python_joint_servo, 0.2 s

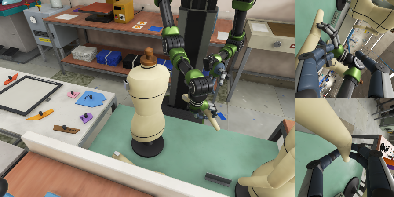R joints -31 43 49 3 -99 -83, 554 186 107, -37 57 -73, -24 70 67, 17, tips 0 -17 144, 12 19 146, -12 16 145. L joints -25 -30 124 -117 -46 -50, 483 183 237, 96 5 -26, 22 39 89, 52, tips 0 35 145, 12 -34 147, -12 -34 146. Torso joints 567. Base. Camera 1229 81 742, -72 -24 -65, -31 95 1
right.servo_j([-0.548, 0.756, 0.856, 0.053, -1.725, -1.454])
right.gripper.move(0.017)
right.move_thumb(0.000, -0.017, 0.144)
right.move_index(0.012, 0.019, 0.146)
right.move_middle(-0.012, 0.016, 0.145)
left.servo_j([-0.434, -0.528, 2.167, -2.049, -0.801, -0.865])
left.gripper.move(0.052)
left.move_thumb(0.000, 0.035, 0.145)
left.move_index(0.012, -0.034, 0.147)
left.move_middle(-0.012, -0.034, 0.146)
torso.move(0.567)
base.move(0.000, 0.000, 0.000)

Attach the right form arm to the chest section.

right.servo_j([-0.548, 0.759, 0.852, 0.057, -1.727, -1.449])
right.gripper.move(0.002)
right.move_thumb(0.000, 0.002, 0.136)
right.move_index(0.012, 0.000, 0.138)
right.move_middle(-0.012, 0.003, 0.140)
left.servo_j([-0.568, -0.550, 1.961, -2.311, -0.979, -0.759])
